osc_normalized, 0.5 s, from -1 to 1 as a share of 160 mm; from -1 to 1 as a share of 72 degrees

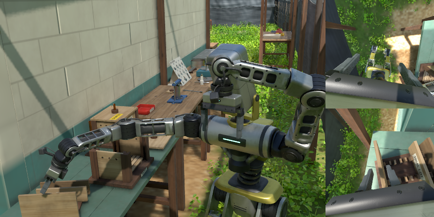R 581 -604 204, 36 -43 -83, -78 -63 -1, 38. L 334 72 510, 0 0 -100, 0 -100 0, 110. Base. Camera 1220 539 906, -75 -59 -30, -61 79 -5

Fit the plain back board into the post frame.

[0.006, -0.002, -0.082, -0.006, 0.004, 0.007, 0.31, 0.000, 0.000, 0.000, 0.000, 0.000, 0.000, -1.00, 0.000, 0.000, 0.000]
